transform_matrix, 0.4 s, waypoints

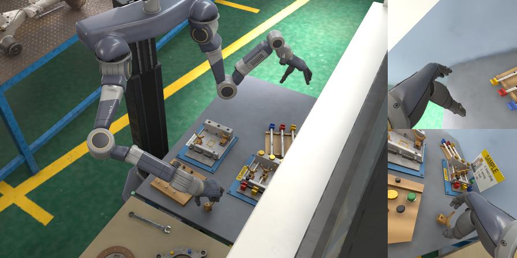R 524 -133 70, 0 0 -100, 18 98 0, 64, tips 15 7 125, 24 86 126, 6 86 126, -10 40 66, -22 39 59. L 361 521 222, 0 0 -100, -67 -74 0, 96, tips 15 12 123, 21 -106 124, 4 -106 125, -13 -107 122, -28 -104 102. Base. Camera 1199 -712 1358, -56 43 -71, 62 78 -2
right matrix: -0.984 0.179 0.000 0.524 0.179 0.984 -0.004 -0.133 -0.001 -0.004 -1.000 0.070; gripper: 0.064; thumb: 0.015 0.007 0.125; index: 0.024 0.086 0.126; middle: 0.006 0.086 0.126; ring: -0.010 0.040 0.066; little: -0.022 0.039 0.059
left matrix: 0.741 -0.671 -0.002 0.361 -0.671 -0.741 -0.001 0.521 -0.001 0.002 -1.000 0.222; gripper: 0.096; thumb: 0.015 0.012 0.123; index: 0.021 -0.106 0.124; middle: 0.004 -0.106 0.125; ring: -0.013 -0.107 0.122; little: -0.028 -0.104 0.102
base: 0.000 0.000 0.000

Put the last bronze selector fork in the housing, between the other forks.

right matrix: -0.985 0.170 -0.002 0.524 0.170 0.985 0.003 -0.133 0.002 0.003 -1.000 0.031; gripper: 0.040; thumb: 0.015 0.018 0.125; index: 0.024 0.073 0.126; middle: 0.006 0.074 0.126; little: -0.021 0.040 0.059
left matrix: 0.742 -0.671 -0.003 0.360 -0.671 -0.742 -0.001 0.521 -0.001 0.002 -1.000 0.222
